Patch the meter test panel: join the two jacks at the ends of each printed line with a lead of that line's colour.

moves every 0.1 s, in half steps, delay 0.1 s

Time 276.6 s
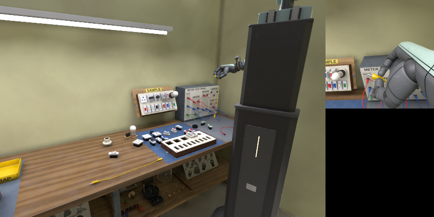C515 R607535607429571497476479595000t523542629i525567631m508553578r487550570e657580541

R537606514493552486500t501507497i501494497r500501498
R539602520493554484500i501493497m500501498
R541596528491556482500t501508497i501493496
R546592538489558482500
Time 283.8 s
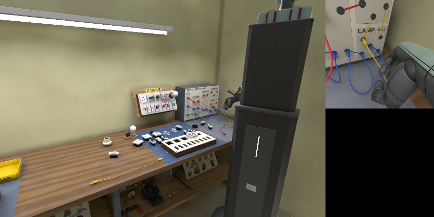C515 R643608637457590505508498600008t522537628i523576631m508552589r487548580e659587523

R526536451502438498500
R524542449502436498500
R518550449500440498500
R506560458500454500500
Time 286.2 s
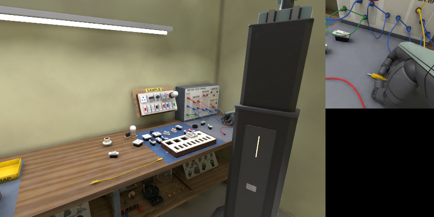C515 R640637618462591482450496587002t523540629i525570631m508552589r487548580e662588520

Rt499503500i500499500
Rt500501499i501498499r500500499
R500504500t500503498i501496497m500500497r500500497
Rt500506497i501493496m500500496r500500496
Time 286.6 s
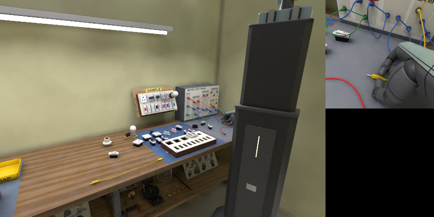C515 R640637618462591482450496587000t523541628i525568631m508552589r487548579e662588520

Rm500500496r500500496
Rt500507498i501493498m500500496r500500496
Rm500500496r500500497
Ri501494497m500500496r500500497
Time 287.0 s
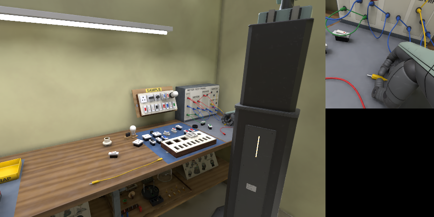C515 R640637618462591482450496587000t523541628i525566630m508552583r487548574e662588520

Rm500500496r500501497
R500500500
R500478508500508500500m500500497r500501497
R501450518500518500500t500506498i501495498m500501497
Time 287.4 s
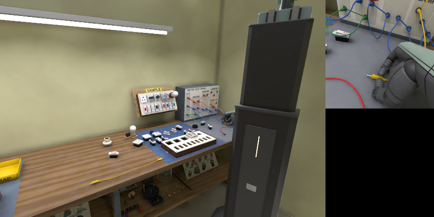C515 R640636618462591482451497587000t522541628i525566630m508552579r487549571e662588520

R501428534500534498500t501505498r500501498
R502418550498552498500t501506497i501495497m500502499r500502499
R503422558498560500500i501494497
R503430558500560500500t501507497r500501499
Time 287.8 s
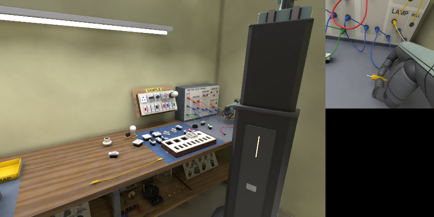C515 R640618629459591496485498599000t522541628i525566631m508554576r487551568e660588519

R503432560500560498500t501508497i501493497
R503432560500560498500
R501430560500562500500
R501430560498564500500
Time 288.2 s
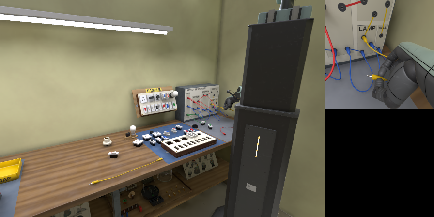C515 R641605641461591512525498597000t522542629i525566631m508554576r487552567e658587523

R499430564498564498500
R497432568498564498500
R489440575498560498500
R480450583498554498500
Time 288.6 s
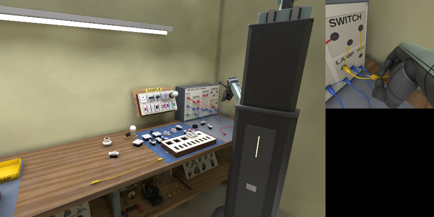C515 R641590656470591528567500574000t522542629i525566631m508554576r487552567e651582537

R473468577498540498500
R473488561500522500500
R480500537500510500500
R493502514
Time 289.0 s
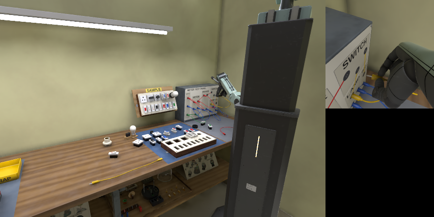C515 R636585671478592533584500555000t522542629i525566631m508554576r487552567e643570555

Rt501507497
Rt501504498i501496498
Rm500499501r500500501
Rm500499502r500499502
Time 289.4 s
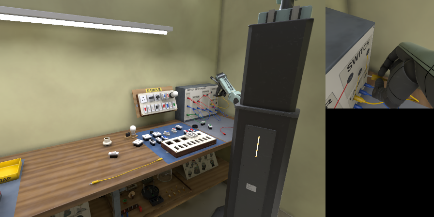C515 R636585672478592534584500554000t522541629i525566631m508554576r487552567e642569556

hold
R502498500
hold
hold
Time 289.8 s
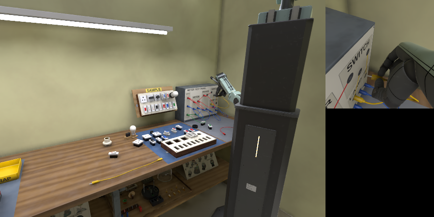C515 R636585672478592534584500554000t523541629i525566631m508553578r487551569e642569556

hold
R500500502
R496500504502508500500
R490500508502516502500
R488500511502514500500
R488500511502510500500
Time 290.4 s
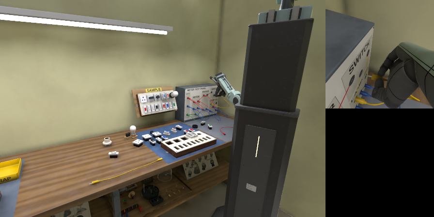C515 R635585673480591536587500549000t523541629i525566631m508553578r487551569e641568558

R492498508
R496498508
R496500506
R496500506
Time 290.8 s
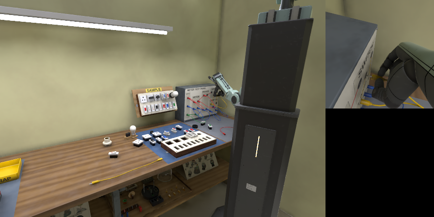C515 R634585676481591537589500545000t523541629i525566631m508553578r487551569e639566560

R496500504
hold
Rt502504498m500500501r500500501
Rt502505498m500500499r499500500
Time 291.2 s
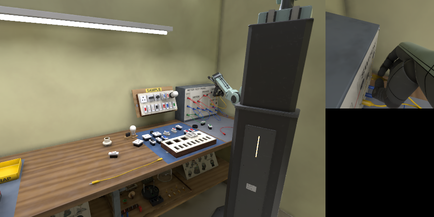C515 R633585676481591537589500545000t522541629i525566631m508553578r487551569e639565560

Rm500500501
R500500502502496502500t502509496i501492495r500500501
R498500502506492504500t503515493i503487492m500500501r500500501
R498500504506494504500t504520490i504482489m500500499r500500499
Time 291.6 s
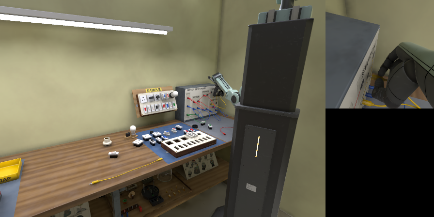C515 R633585677480591538589500546000t523541629i525566631m508553579r486551570e639566560

R496498506t504521488i502480486m500500498r500501498
R492496506t505523486i500477483
R492496506i504477483m500501498r500501499
R492498508
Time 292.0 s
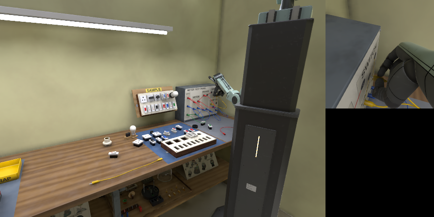C515 R632584678478589540587500549000t523542629i524567632m508554577r486552568e639566559

R490498510t504525484r500500499
R489498513i506476482
R485500513
R485502513
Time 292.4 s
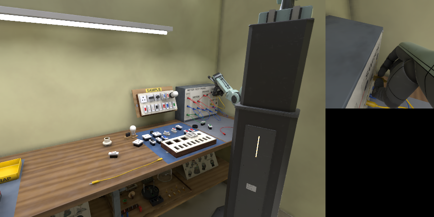C515 R631584679478589539587500549000t522542629i524567632m508554576r486552567e639565560

hold
R490502506500498500500
R494500504
hold
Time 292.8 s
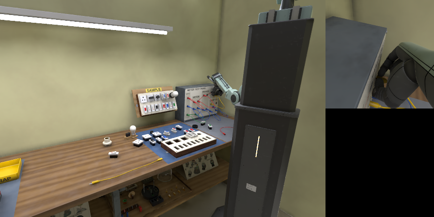C515 R630584680478589540587500549000t523542629i524567632m508554576r486552567e638564561

hold
R498500502t503513493i503487492
R500500502t500499500i500499500
R500500500i499501500
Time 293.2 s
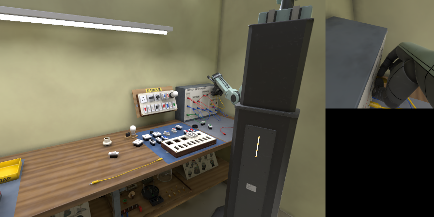C515 R630584681478589540587500549000t523542629i526567632m508554576r486552567e638564561

R500502498i499501500
R504504494500496500500t500498500i499502500
R506504492500492500500
R510504492500490500500t500495500i499506500m500500501r500500501
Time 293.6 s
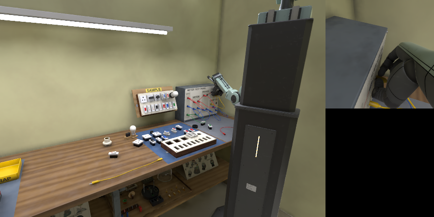C515 R630584680477589539586500551002t523540629i524569632m508554576r486552567e639565561

R510502492500490500500t500494500i499510499m500499506r500498505
R506502496500494500500t499497500i499507499m500500507r501497508
Rt500500499i500502499m500500507r501497508
Rm500500506r500499506
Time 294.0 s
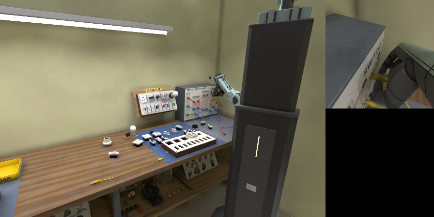C515 R632585679475589538583500556011t522536629i523577631m508554582r487549574e641567559

R498500500t500502500i500498500m500499507r500500505
Rt500505501i501495500
Rt500504501i501495500
Rt500502500i501494500
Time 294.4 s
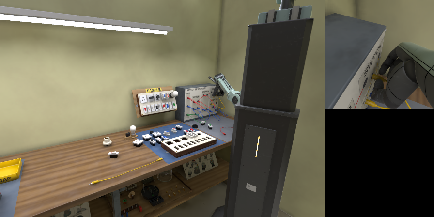C515 R631585679475589538583500556005t522539629i524574631m508553590r487548580e641567559

Rt500496500i500495500
Ri500495500
Ri501494500
Rt500503498i500498498
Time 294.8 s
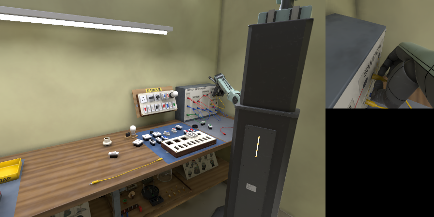C515 R631585679475589538583500556005t522536629i524567631m508553590r487548580e641567559

Rt501512495i502492494m500499497r500500497
Rt502519491i503485489m500499496r500500496
R500498500t503523488i505480486
Rm500500496r500500496
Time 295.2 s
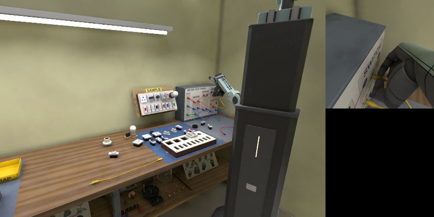C515 R632585679475589538583500556000t523541627i526566630m508552587r487548577e641567559

R498496502t503523488i505477485m500500496
R496496502t503522489i505478486m500500496r500500497
R494496504t502518491i504481488m500500496r500501497
R490496506t503520489i505480486m500500496r500501497
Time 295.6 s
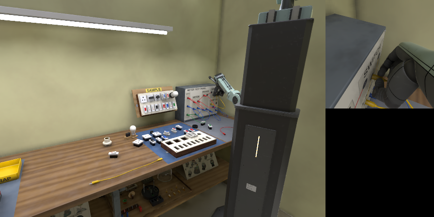C515 R631584679475589538583500555000t522542628i525566631m508552582r487549573e641567559

R488496509t503522487i505477483m500500496r500501497
R486496511t504523486r500501497
R484496511m500501498
R482496511t505523487i506476482r499501498
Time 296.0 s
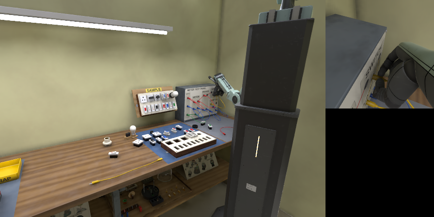C515 R631584679475589538584500555000t521542628i525566631m508552577r487550569e640566560

R483498513t505523486i505477483m500502499r499502499
R485496513
hold
hold
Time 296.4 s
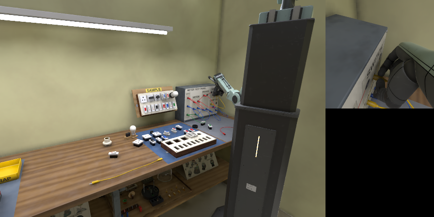C515 R631584679475589538584500555000t520542628i525566632m508554576r486552567e640566560

hold
R494498506t503512494i503487492
R500500502t500500499i500499500
R498500500500498500500t500499500i498500500
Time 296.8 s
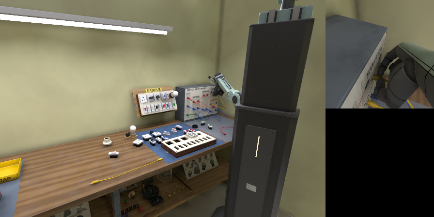C515 R631584679475589538583500555000t520542628i529567632m508554576r486552567e640566560

R498500498t500499500i495501499
R502502496t500499500
R510500492t500500501
R515486479t500497500i500503500
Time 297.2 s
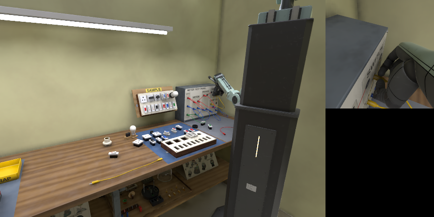C515 R631584679475589538583500556002t519540628i524568631m508554576r486552567e641567559

R520472465500496500500t501493501i499508499m500499504r500498503
R526468443500486500500t502494500i499508499m500498508r501497507
R529472423500476500500t502498500m500498509r501497508
R522490413498462500500m500500507r500499507
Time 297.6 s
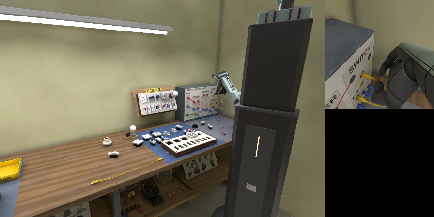C515 R636578667471589535577499564011t521535628i523576630m508552584r487549574e645573551

R506514408498446498500i500501500m500500505r500499505
R496532408500438498500r500500503
R490540412500434500500m499500502r500500502
R488544416500434500500t501500500
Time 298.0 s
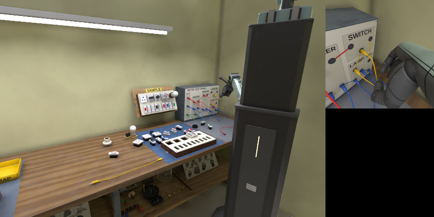C515 R635583646461590520543498590010t522535628i523577631m508552589r487549579e653583535

R488546418500434500500m500500501
R487546421500434500500
R485546421498434500500
R484546419498434500500
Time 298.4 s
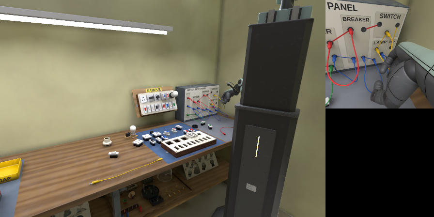C515 R632592630457590502501498600010t522535628i524577631m508552589r487549580e657587525

R485546421500434500500
R485548421500434500500
R482546419500434500500
R482548419500434500500
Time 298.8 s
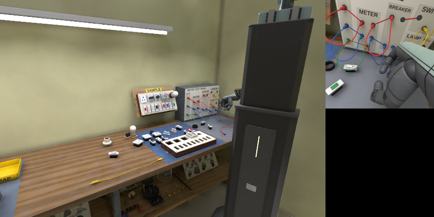C515 R629602611462591483453497588010t522535628i524577631m508552589r487549580e659588520

R482548419500434500500
R480552417498436500500
R478558415498436500500
R481562423500446502500
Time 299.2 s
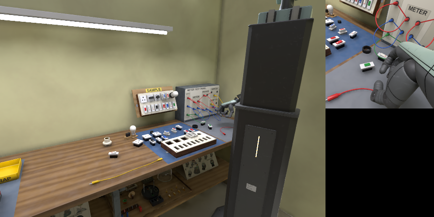C515 R625613593475591468417497556010t522535628i523577631m508552589r487549580e659589517

R485562441500462502500
R490544464498478500500
R497520486
R500504498
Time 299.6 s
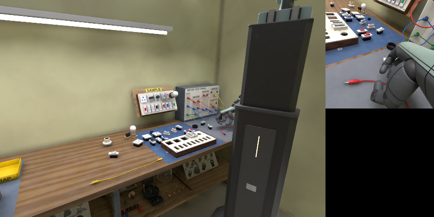C515 R622624581483591462406497534010t522535628i523577631m508552589r487549580e657590513

hold
hold
hold
R495504480500494500500
R490510458500486500500
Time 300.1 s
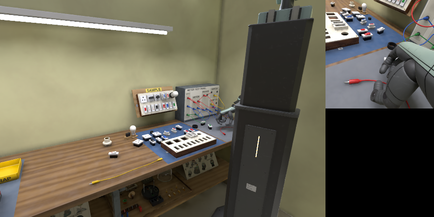C515 R622624581483591462406497534010t522535628i523577631m508552589r487549580e657590513

R486520447500484500500
R486530445500484500500
R490538454500488500500
R493542466500492500500
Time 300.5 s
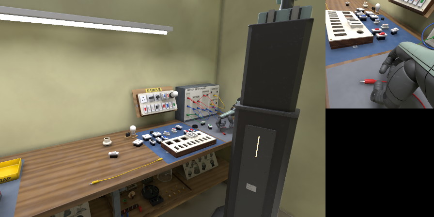C515 R619630570488591461403497522010t522535628i523577631m508552589r487549580e656591506

R497538482
R500530492
R500516498
hold
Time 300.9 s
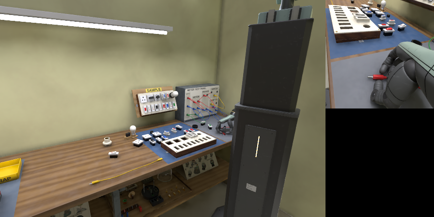C515 R619637566489591460402497520010t523536628i523577631m508552589r487549580e656591502

Rt499501501i500498500
Rt499504501i500495500
hold
Ri501495500
Ri501495500
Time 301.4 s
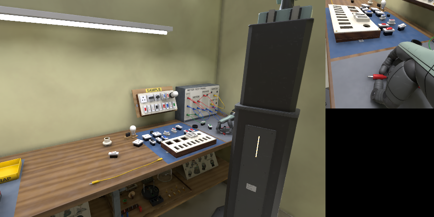C515 R619637566489591460402497520006t523538628i524573631m508552589r487549580e656591502

Rt499502500i501495500
Ri500495500
Rt499499500i500499499
Rt499502499i500498498m500500499r500500499
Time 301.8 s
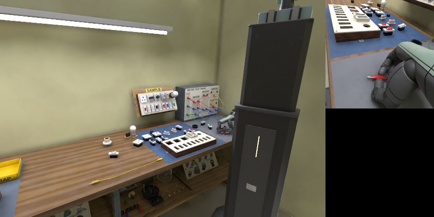C515 R619637566489591460402497520002t523539628i525568631m508552589r487549580e656591502

Rt500505498i501496497m500500496r500500496
Rt500507498i501494497
Rt500506498m500500496r500500496
Rt500507498i501494498m500500496r500500497
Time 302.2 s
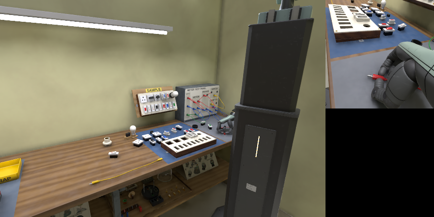C515 R619637566489591460402497520000t523540627i525567629m508552586r487549576e656591501

Rm500500496r500500497
Rm500500496r500501497
R498498500i501494498m500500496r500501497
R492474506500506500500m500500496r500501497
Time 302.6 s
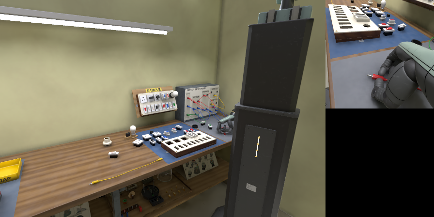C515 R619637566489591460402497520000t523541628i525566630m508552581r487549572e656591502

R485446517500516498500m500500497r500501497
R471420531498530496500t500504499i501497499m500501498
R458404542498542496500t500505498i501496498m500501498r500501498
R448398550498548496500t500506497m500501499r500501499
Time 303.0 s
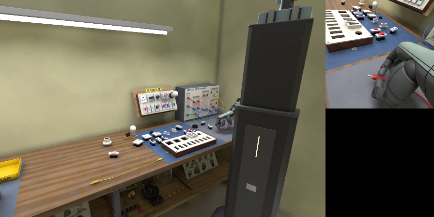C515 R615626570486591461405499532000t523541629i525566631m508553577r487550569e656591502

R446398552496550496500t500507497i501495497
R446400554494550496500t500508496i501494497
R444400556494550498500
R446400556492550500500t500508496i501493497
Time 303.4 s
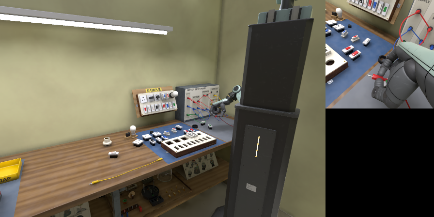C515 R603604582476591466424504564000t523541629i525566630m508554576r487551568e654590509

R449400558492550500500
R451402562492550500500
R455404566492550502500
R463408574492552502500
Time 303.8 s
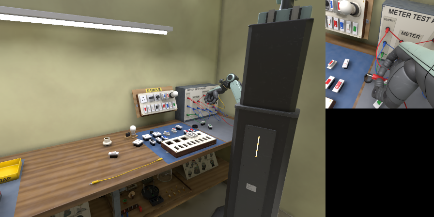C515 R592582595465589472453509588000t523541628i525566631m508554576r487551568e647586524

R472414583492556502500
R488426593492558502500
R508442600494562500500
R532468595494564498500
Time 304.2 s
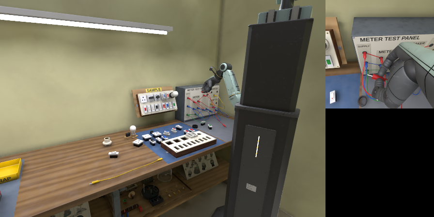C515 R585563614453587483492515599000t523541628i525566631m508554576r487551568e638577543

R556492582494566498500
R575514567492566498500
R588532554492564496500
R592550550492564496500
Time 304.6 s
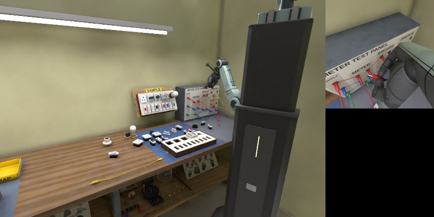C515 R596559633450587502540521589000t523541628i525566631m508554576r487551568e635571551

R588564554492562496500
R567574565492552496500
R541576576494540498500
R515564571496524498500
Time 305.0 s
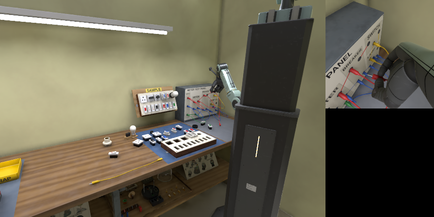C515 R614571646456588517574525562000t523541628i525566631m508554576r487551568e638571552

R496544556498510498500
R493524528
hold
Rt501507497i500494497
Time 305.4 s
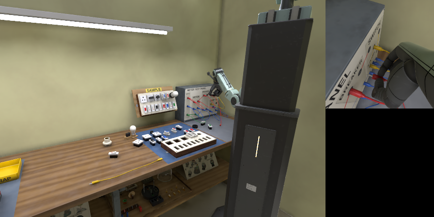C515 R615581659458589520581526552000t523541628i525566631m508554576r487551568e637568557

R500504498502500500500t501505498i500496499
Rt501504498i501497499m500500501
R500502500r500500501
Rm500500502r500500502
